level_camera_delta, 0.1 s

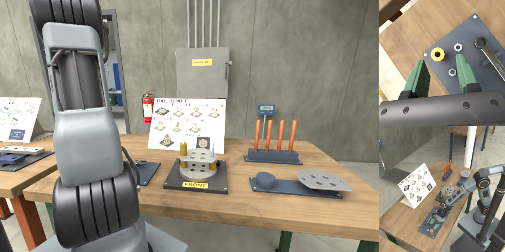R -409 287 621, -50 78 37, 60 0 80, 44. Base. Camera 392, 0 28 96, 100 1 0

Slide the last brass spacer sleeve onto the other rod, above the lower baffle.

R480513504501498501500 B500500500
